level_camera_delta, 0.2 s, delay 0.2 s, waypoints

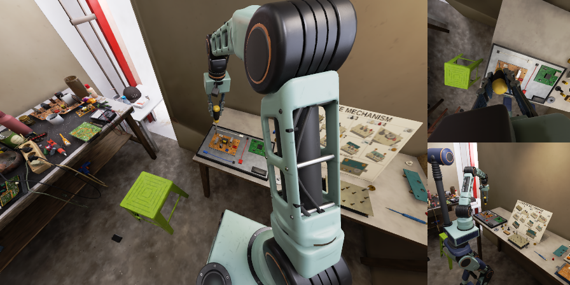R 11 461 532, -1 100 4, 98 0 19, 28. Base. Camera 1463, 0 80 60, 100 0 0

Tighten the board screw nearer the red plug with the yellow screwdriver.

R499482499499495500491 B500500500
